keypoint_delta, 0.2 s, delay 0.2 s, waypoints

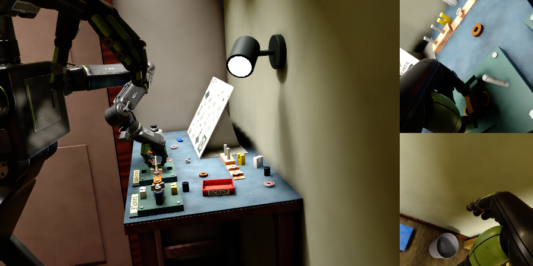R -141 43 482, -1 100 0, 100 1 -6, 96, tips 15 -12 123, 21 106 124, 4 106 125, -13 107 122, -28 104 102. L -186 413 1174, -4 97 25, -99 0 -16, 15, tips 15 -27 124, 15 -69 125, 6 -45 65, -10 -42 57, -22 -41 52. Base. Camera 459, -2 26 97, 100 8 0

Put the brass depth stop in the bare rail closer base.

R499500501502500499502499499 L500506500515500502486499497t500494499i500506498m500500500r500500500l500500500 B500500500
